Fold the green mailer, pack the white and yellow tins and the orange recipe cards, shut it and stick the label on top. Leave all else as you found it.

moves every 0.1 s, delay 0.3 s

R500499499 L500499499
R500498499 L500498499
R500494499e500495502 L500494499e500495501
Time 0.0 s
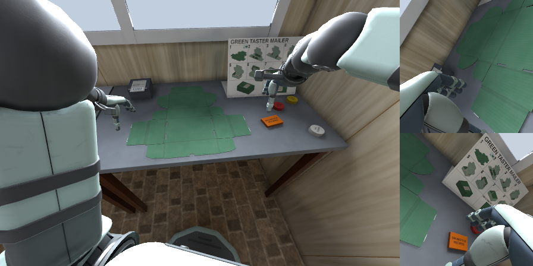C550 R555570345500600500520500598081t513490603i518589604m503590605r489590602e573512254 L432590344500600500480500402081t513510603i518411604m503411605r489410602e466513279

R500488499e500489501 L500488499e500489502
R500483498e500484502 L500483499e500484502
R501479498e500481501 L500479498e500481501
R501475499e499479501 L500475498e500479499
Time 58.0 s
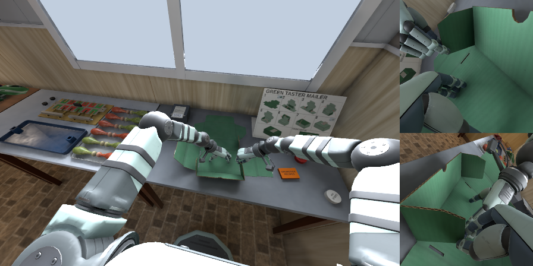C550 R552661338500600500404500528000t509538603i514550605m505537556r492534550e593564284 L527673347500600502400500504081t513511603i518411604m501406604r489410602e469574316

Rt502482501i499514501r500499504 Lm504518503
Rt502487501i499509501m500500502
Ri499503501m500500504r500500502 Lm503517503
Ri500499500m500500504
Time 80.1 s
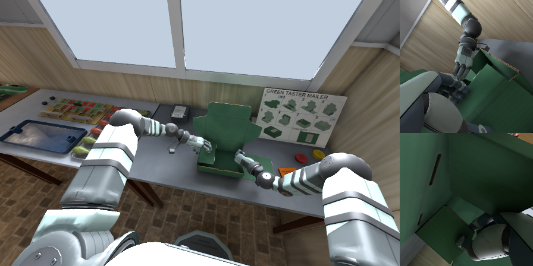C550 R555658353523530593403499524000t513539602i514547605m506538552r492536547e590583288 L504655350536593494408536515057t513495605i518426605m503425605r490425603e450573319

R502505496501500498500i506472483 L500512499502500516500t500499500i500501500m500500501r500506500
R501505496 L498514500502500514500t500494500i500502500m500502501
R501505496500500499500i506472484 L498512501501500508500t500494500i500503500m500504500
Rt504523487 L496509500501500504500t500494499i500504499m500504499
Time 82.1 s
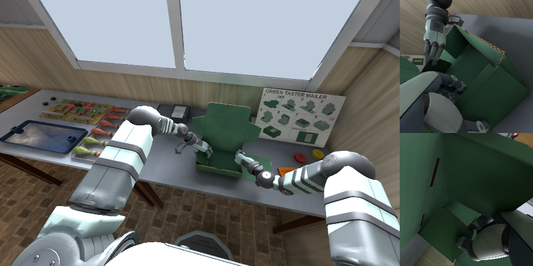C549 R555659353523534591403499525000t513538602i513547605m506538552r492536547e589581289 L503666353508600501402507517048t513488605i518429604m504427604r490429602e460572320

L489511502497499489500r500502500
L490509502497499490500r500502500
L490508501499498494500r500502500
Lr500502500
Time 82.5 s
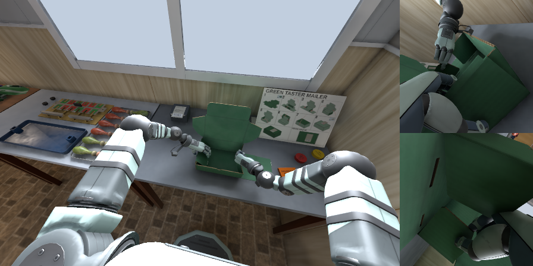C549 R555658353523534591403499525000t513539602i513547605m506538552r492536547e590581288 L503667352526597497405526516048t513487605i518426605m504425605r490426602e452581320

Lt501495499i500512500
R501504497500500499500 Lt501494499
Lt501493499i500513500m500511499
Lt501492499i499514500
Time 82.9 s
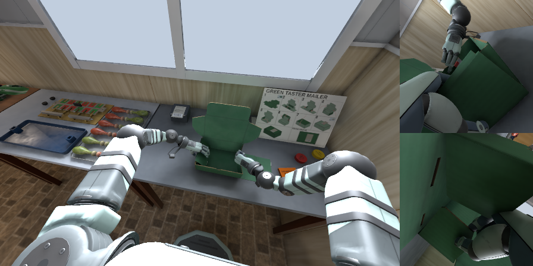C549 R555658352523535591403499525000t513539602i513547605m506538552r492536547e590581288 L502668352537593495408537515049t512487604i518426605m503425605r490425602e447589319

Lt501491499i499515500m500512499
L496503500499500503500t501495500i499509500m500507500r500502500
L501497499500501505500t500499500i500501500m500501500r500501500
L505491498501501507500t500501500i500499500m500499500r500499500
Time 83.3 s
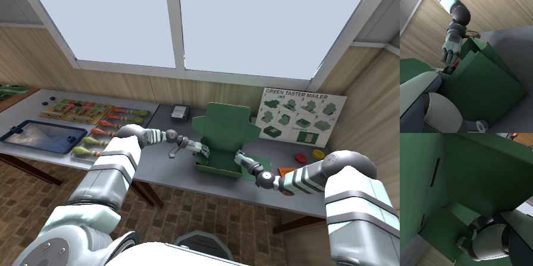C549 R555659352523535591403499525000t513539602i513547605m506538552r492536547e590580288 L502668352537593495408537515049t512486604i518426605m503425605r490425602e447588319

L505484498501501506500
L503479497t500499500i500498500m500498500r500498500
R503503496500501499500 L502477497500501497500t500499500r500498500
R502503495499502499500 L501480498499500494500t501499500i501497500m500497500r500497500
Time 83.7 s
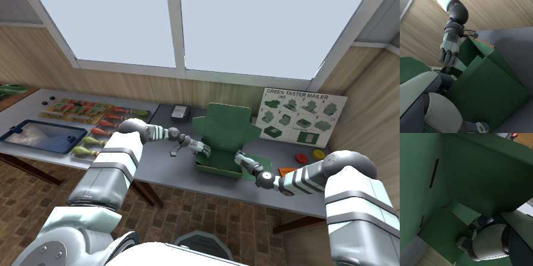C550 R555659351523535591403499525000t513539602i513547605m506538552r492536547e590580287 L503665351529596495406530517053t512490604i518425605m503424606r489425602e452580319

R501504495 L500490499r500499500
R501504495500501499500 L500496499t501497500r500501500
R502503495499502499500 Lr500502500
R502503494 Lt500496500i500501500r500502500
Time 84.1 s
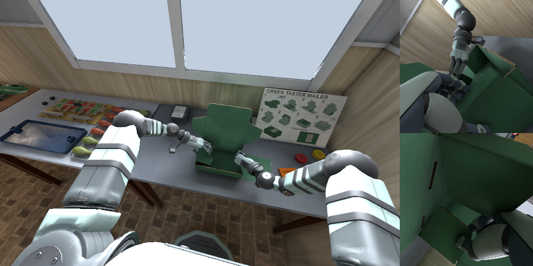C550 R555659351524537590404499526000t514539602i513547605m506538552r492536547e590579287 L504657350533594494407534516058t512493604i518422605m503421606r489422602e450575319

hold
Lt500496500m500501500
hold
Lt500496499
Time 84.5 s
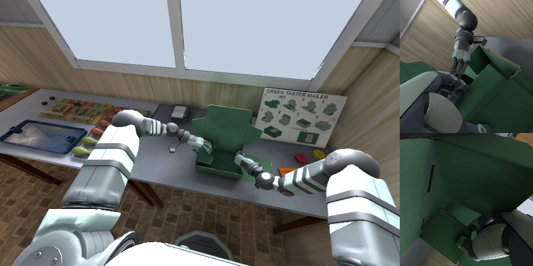C550 R555659350526538589404500528000t514538603i513547605m506538552r492536547e590579287 L504657350534594494407534516059t512492604i519422605m503420606r489424602e450575319

Lt500496499
Lt500495499i499500500
L500500498
Li499501500m500502500
hold
Li500501500
Lt501496501
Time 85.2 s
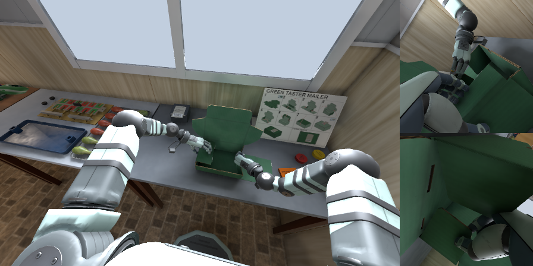C550 R555659350526538589404500528000t514538603i513547605m506538552r492536547e590579287 L504657350534594494407534516057t512491604i518422605m503420606r489424602e450575319

L501500498t501498501i500503501m500500499r500502500
L503502498501501505500t501500501i500507501r500505500
L505505498502501510500i500502500m500499500r500506500
L505507497503501514500t501492499i500504500m500502500r500502500
L503508498503500516500t500490499i500501500
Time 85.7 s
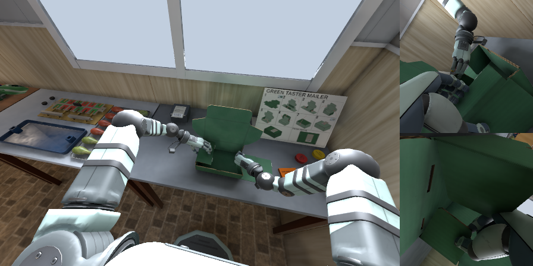C550 R555659350526538589404500528000t514538603i513547605m506538552r492536547e590579287 L504657350534594494407534516056t512490604i518422605m503421605r489424602e450575319

L502509498503500515500
L501509498502500514500i500501500
L500507499501500509500t501491499i500504500m500503500r500501500
Lt501493500i500503500m500502500
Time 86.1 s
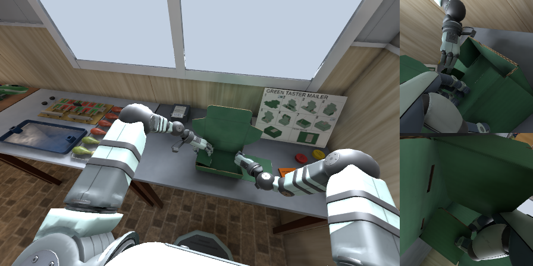C550 R555659350526538589404500528000t514538603i513547605m506538552r492536547e590579287 L504660350515599498403515518053t512489604i518426605m503422605r490429602e459568318

R501503498 L499506499500500502500
Lt500493500
hold
R502503498500500500500
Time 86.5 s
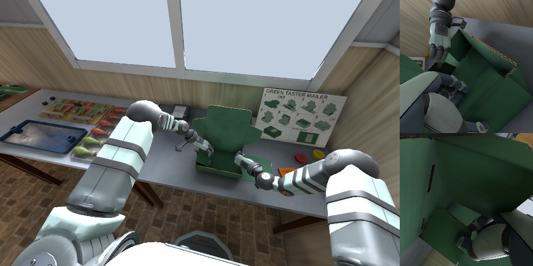C550 R555659350526538589404500528000t514538603i513547605m506538552r492536547e590579288 L504661351503600500402503519051t512488604i518426605m503423605r490428602e465565317

R501502498495500501500
R501500499489501503500
R501499500486501504500
R502498500485501504500e502478497
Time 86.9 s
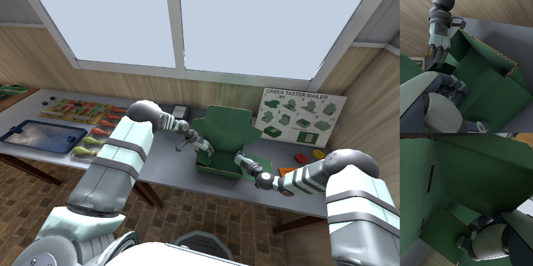C549 R555659350525540588404499528000t514539602i513547605m506538552r492536547e590577288 L504661351503600500402503519051t512488604i518426605m503423605r490428602e465565317

R502498500485501504500
R501498500486501504500
R501499500491500502500
hold
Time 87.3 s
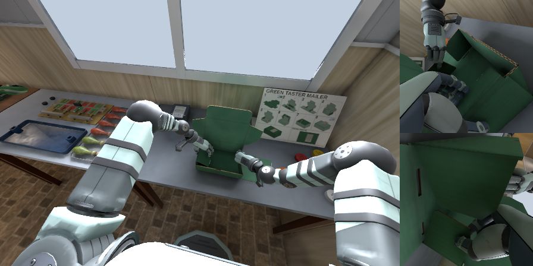C550 R555659350524556580404500529000t514539602i513547605m506538552r492536547e591570288 L504661351503600500402503519051t512488604i518426605m503423605r490428601e465565317

hold
hold
R499501499505500498500t505529481i508468479 Lt499493499
R499502498511500497500t505530479i508467477
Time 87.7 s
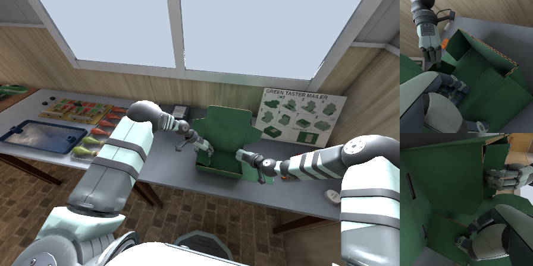C550 R555659350522567571404500529000t514538603i513547605m506538552r492536547e590564287 L504661351503600500402503519051t512488604i518426605m503423605r490428601e465565317

R499503497513500496500t505531479i508466477
R500503497514500495500 L499505499
R500503497514500495500 L500496498
R500503498513500496500 L501485498500500500500
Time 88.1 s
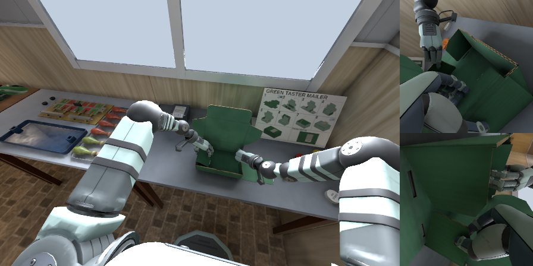C550 R555659350523561576404500529000t514539602i513547605m506538552r492536547e590567287 L504661351503600500402503519051t512488604i518426605m503423605r490428601e465565317

R500501498508500498500 L500471497t500492499i500504500m500502500
L496460495501499500500i500505500
R501500498501501499500 L495459491502495498500t502493499i500505500m500503500r500501500
L496464489502490495500t501498500i500505500m500504500r500502500
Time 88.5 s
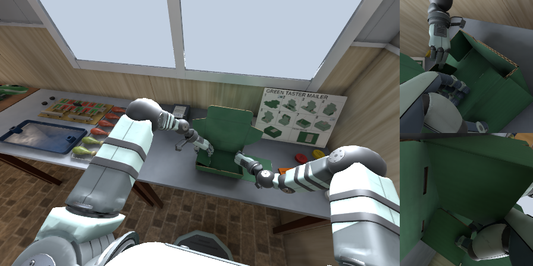C550 R555659350526543587404500529000t514539602i513547605m506538552r492536547e590576287 L504659350503600500402503519050t512487604i518426605m503424605r490429602e465562316

R501500499 L499476489503486494500t501510501i500499500m500505500r500501500
L503488489503484493500t500511501i500498500m500503500
L504495492502489495500
hold
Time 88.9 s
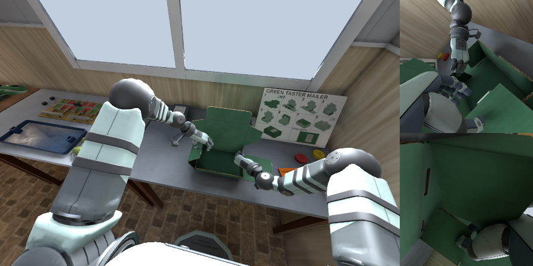C550 R554659350527541587404500529000t514539602i513547605m506538552r492536547e590578288 L503641347508600504401507508038t513480603i518433605m503428605r490430602e464543309

hold
hold
R500499499500500500500
L500499499
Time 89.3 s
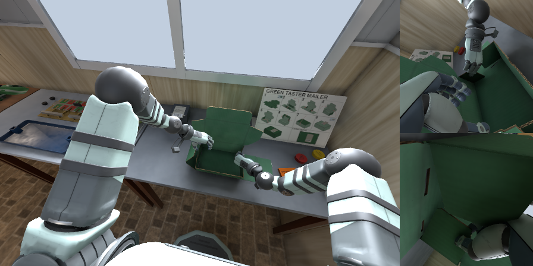C550 R554659350527541587404500529000t514539602i513547605m506538552r492536547e590578288 L504639345512599508401513496048t512491604i518430605m503430605r490430602e464540308

hold
hold
R500500499
hold
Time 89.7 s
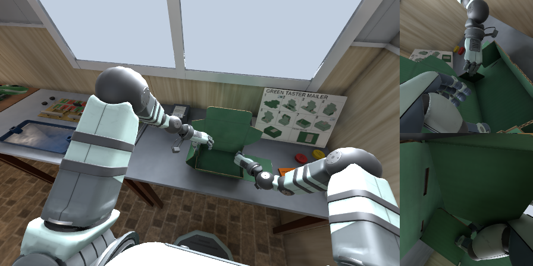C550 R554659349526542587404500529000t514539602i513547605m506538552r492536547e590577287 L504639345512599508401513496048t512491604i518430605m503430605r490430602e464540307

R500500499501500499500 L500499497501495498500
R501500499502501499500 L502498494502489495500
R501501499502501499500 L505497491503486493500
R501501499 L507497490503485492500
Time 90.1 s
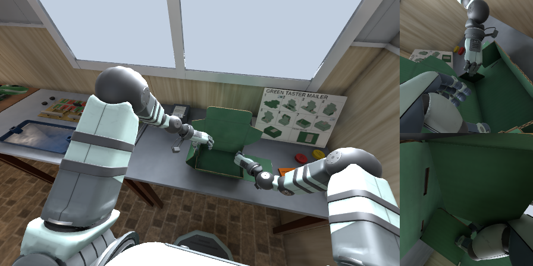C550 R554659350526541587404500529000t514539602i513547605m506538552r492536547e590577287 L504639344513599508401513495048t512491604i518430605m503430605r490430602e464540307

L507498490503484492500
L507498490504483492500
L508497490504483492500
L508497490503483493500
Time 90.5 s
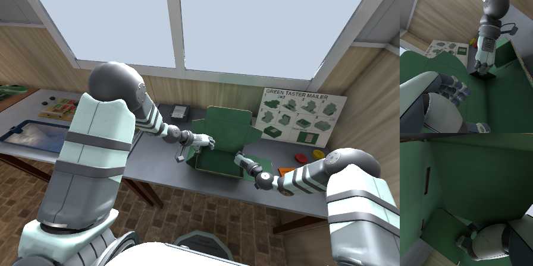C550 R555659350527540587405500530000t514539602i513548605m506538552r492536547e590578288 L507638341521597516406524475048t512491604i518430605m503430605r490430602e463537306

L508497490503483493500
Rt504530480i508465476 L508497489504484492500
L508498489504484492500
L509499489504483493500
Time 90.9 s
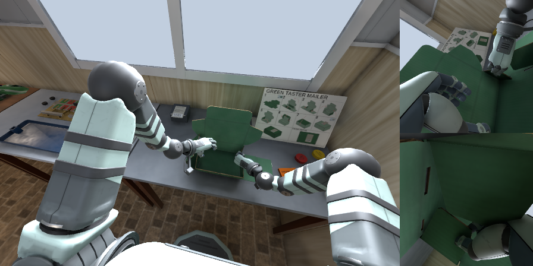C550 R555659350527540587405500530000t514539602i513548605m506538552r492536547e590578288 L511636337526592528421538451048t512491604i518430605m503430605r490430602e464537306

L510500489503484493500
L512502488503486493500e483517515
L515503487503487494500e447544531
L518504488503487494500e443572533
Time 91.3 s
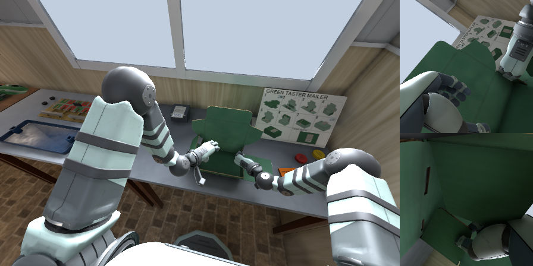C550 R555659350527540587405500530000t514539602i513548605m506538552r492536547e590578288 L514636333528588539438547438048t512491604i518430605m503430605r490430602e468539306

L520505489504488494500e472577523
L529513484502491496500e509565508
L540520479501496498500
L540530483
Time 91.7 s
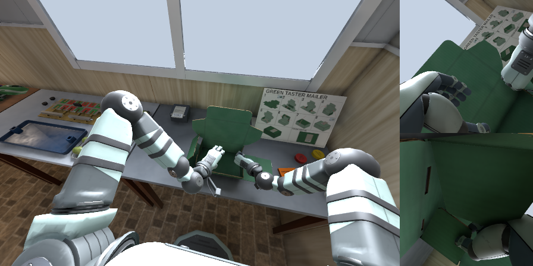C550 R555660350527540587405500530000t514539602i513547605m506538552r492536547e591578287 L523638328528583549458556429048t512491604i518430605m503430605r490430602e452566318

L532537491
L521532503500500500500
L513521514
L509511517
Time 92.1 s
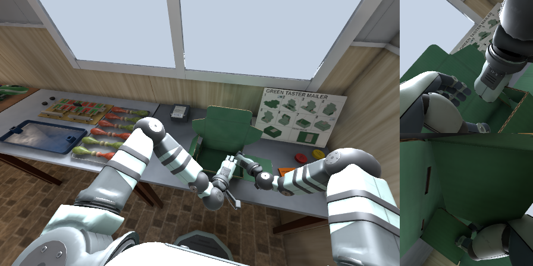C550 R554659350527540587405500530000t514539602i513548605m506538552r492536547e589578288 L538651322527582551462558428048t512491604i518430605m503430605r490430602e466584317

L508507513
L507505509t500495501
Lt500494501i501492501
Lt500492500i501490501m500499501
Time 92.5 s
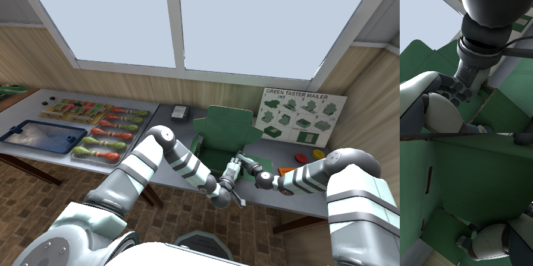C550 R556659351528539588405500530000t514539602i513548605m506538552r492536547e590578288 L543657327527582551462557427049t513496604i517437604m503430605r490430602e470588315

Li502488501
Lt501491500i502487501m501498501
R495500495 L498499501500499500500t501491500i502486500m501497501
R497500495 L492497496500496500500t501491500i502485500
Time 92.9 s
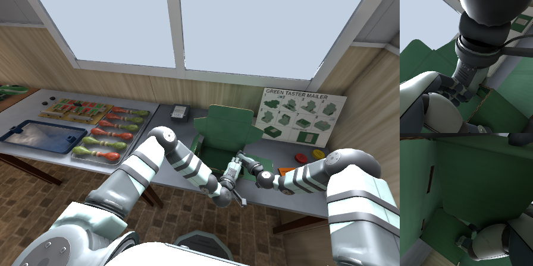C550 R556659351527539588404500530000t514539602i513547605m506538552r492536547e590578288 L544658327527582551462558428047t512495604i517437605m503432605r490430602e471588315

R499500496 L486496497500491500500t500491500i502485500m501497501
R501500497 L481495501500486500500t500493500i501488500m500499500
L481497506500485500500t499495500i500496500m500501500
L485499509500487500500t499497500i499506500
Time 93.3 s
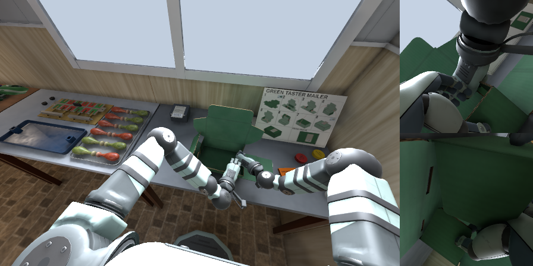C550 R556659351527540588404500529000t514539602i513547605m506538552r492536547e590578287 L541657326525582552465558426049t513490605i519428605m504430606r490430602e470589315

L493502510500492500500i499509500
L500504511t498498500i499508500
L501502509
L500501505
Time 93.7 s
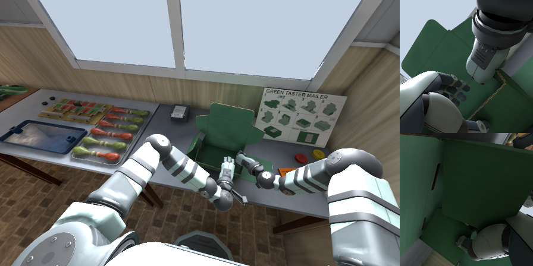C550 R556659351527540587405500530000t514539602i513547605m506538552r492536547e590578287 L535657328514582556481557420049t514489605i519424605m504430606r490430602e465597315

hold
hold
R498499499494500502500 L500500500502499500500
R498498499486500505500 Lt501494499
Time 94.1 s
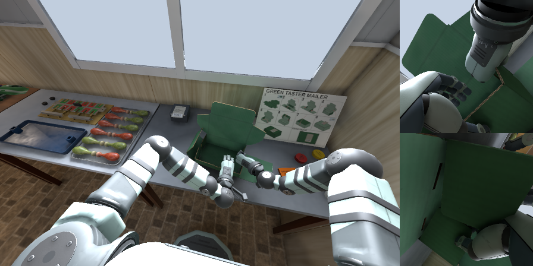C550 R557659351528540587405500530000t514539602i513547605m506538552r492536547e590578288 L535658331513582556481557420050t511492605i518430605m504430606r490430602e464598314

R499497500483500506500 L500499499503499499500t502495499
R500497500483501505500 L500499498503498499500
R500497500482501505500 L501499498503498499500t503496500
R500497500483501505500 L503500498502498499500t503497500
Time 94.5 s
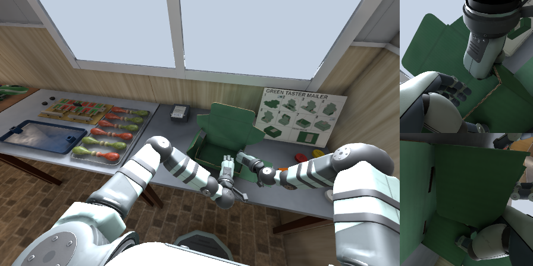C550 R557659351526553581405500530000t514539602i513547605m506538552r492536547e590572287 L535658331512581557482558421048t511490604i518430605m504430606r490430602e465598314

R500497500489500504500 L504500499502498499500
L504500499503498499500t504497500
L505500500503498499500
L505501499502498499500
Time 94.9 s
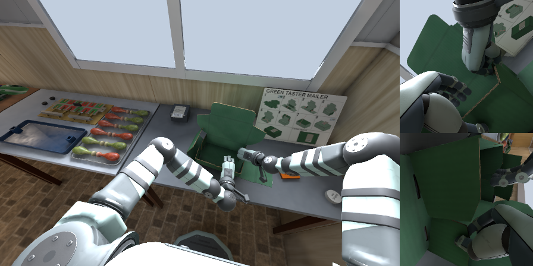C550 R557659351522573565405500531000t514539602i513547605m506538552r492536547e589562286 L536658330511579560486561422048t511490604i518430605m504430606r490430602e468599313

Lt505497501
hold
hold
R496500494 L499500497
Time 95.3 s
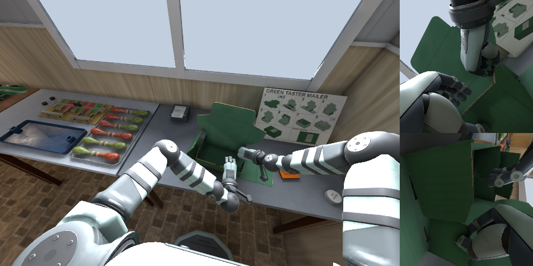C550 R557659351521574564405500531000t514539602i513547605m506538552r492536547e589561286 L538658330509577563489564424048t511490604i518430605m504430606r490430602e471600312

R495500490 L499500494t504497500
R494499489 L498500493
R494499489 L498500493
R494498489 L498499493
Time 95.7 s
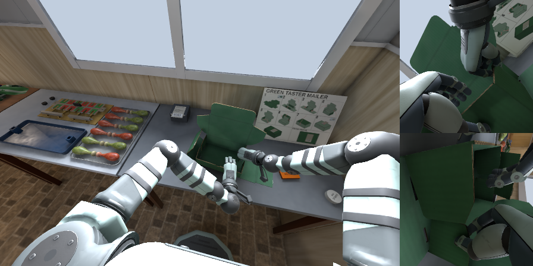C550 R557659349521574564405500531000t514539602i513547605m506538552r492536547e589561286 L537659329509577563489564424049t512491605i518430605m504430606r490430602e472600311

R494498489 L498500493
R495498493t502529480i508465475
R496499496
L500499500t504496500
